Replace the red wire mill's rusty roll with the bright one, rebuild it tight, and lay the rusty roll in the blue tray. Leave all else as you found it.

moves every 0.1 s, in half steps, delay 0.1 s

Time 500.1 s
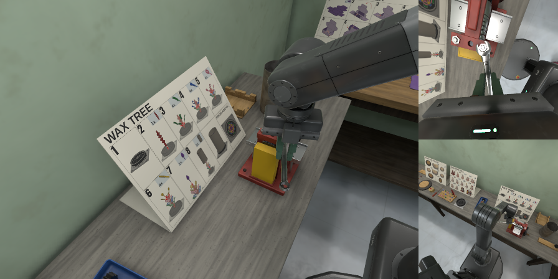C544 R538611348501600500597499475013e584489298

R474498509500540502500
R474498509500540502500
R475498513500542502500
R475498513500542502500
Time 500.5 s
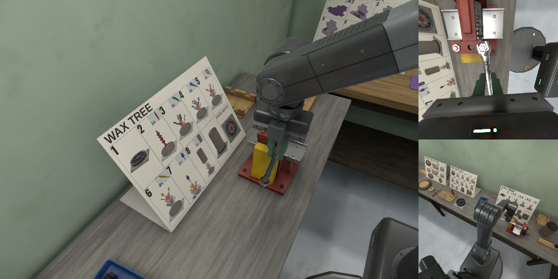C544 R534611349501600500586499449013e581490300

R477500515502542502500
R477500517502542502500
R477498521502544504500
R479500523502544504500
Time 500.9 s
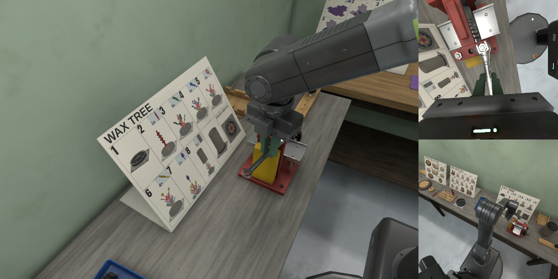C544 R530611352501600500565499424013e577491302

R481498523502542504500
R481498525502542504500
R483498527502544504500
R485500529502544502500
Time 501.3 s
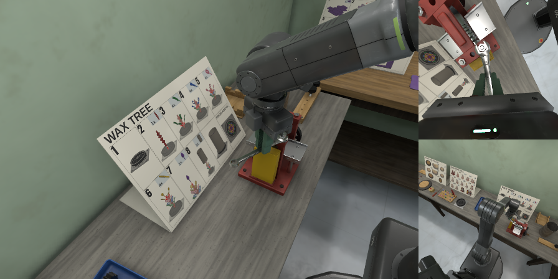C544 R527611356501600499541499409014e575492305

R487500529502542502500
R487498527504530504500
hold
hold
